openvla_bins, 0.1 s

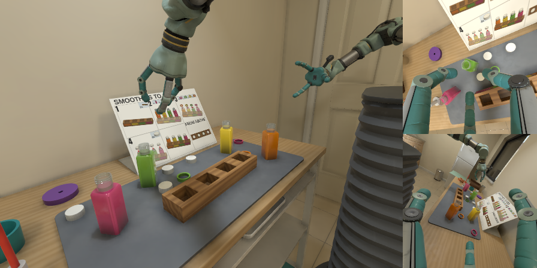R 458 -237 833, -77 31 -56, -64 -22 74, 142, tips 0 -82 147, 71 41 147, -71 41 147. L -117 -87 522, -36 76 54, 62 -24 74, 51, tips 0 33 147, 29 -17 146, -29 -17 146. Base. Camera 346, -5 -95 -31

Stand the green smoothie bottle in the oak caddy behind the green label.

128 128 128 128 128 128 255 128 128 128 128 128 128 128 128 128 128 128 128 128 128 128 92 128 128 128 128 128 128 128 128 128 133 121 128
